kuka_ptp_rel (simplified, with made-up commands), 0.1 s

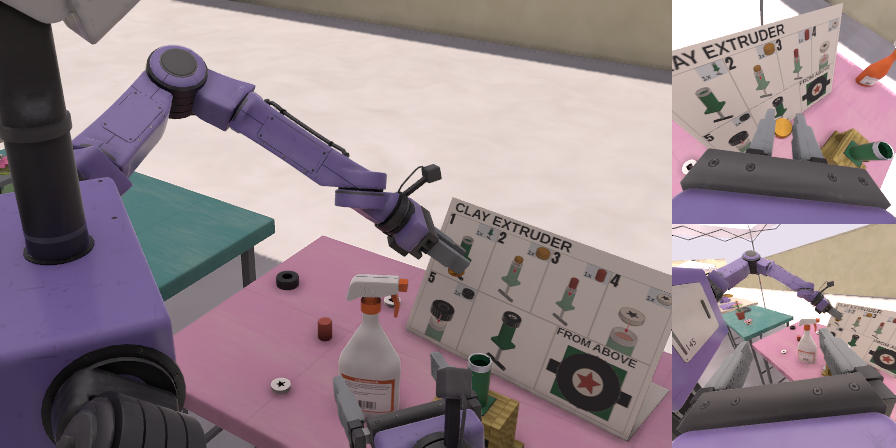R joints 142 123 42 138 127 72 -91, 335 -191 366, 14 99 -7, 99 -13 8, 94. L joints 122 45 40 102 48 25 61, 657 197 225, 73 -27 -63, -35 -94 0, 27. Torso joints 738. Base. Camera 44 -737 875, 34 81 -47, 92 -39 0

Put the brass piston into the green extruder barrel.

R: PTP_REL {A1 -0.02, A2 0.00, A3 -0.06, A4 -0.02, A5 -0.02, A6 -0.02, A7 -0.06}
L: PTP_REL {A1 1.92, A2 -2.11, A3 0.89, A4 2.11, A5 -1.05, A6 4.50, A7 2.97}
L: GRIP(0.0)
